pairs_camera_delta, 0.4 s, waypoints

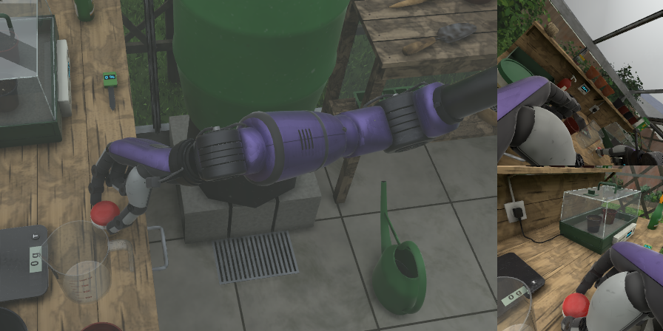R -300 97 1354, -49 73 48, -57 -68 45, 31, tips 30 45 217, 27 125 219, 11 79 110, -18 75 98, -39 73 89. L 103 389 943, -32 -73 60, 94 -20 27, 168, tips 26 18 216, 37 -182 218, 7 -183 219, -22 -184 213, -49 -181 180. Camera 2096, 7 -60 -80

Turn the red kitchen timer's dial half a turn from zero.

R: position x=+3 y=+13 z=+12 rotation rx=-0.8 ry=+10.2 rz=+10.8 grip=-15 thumb thumb_x=+0 thumb_y=+34 thumb_z=-10 index index_x=+3 index_y=-33 index_z=-8 middle middle_x=+0 middle_y=+0 middle_z=+0 ring ring_x=+0 ring_y=+1 ring_z=+0 little little_x=+1 little_y=+0 little_z=+0 | L: position x=-1 y=+0 z=+1
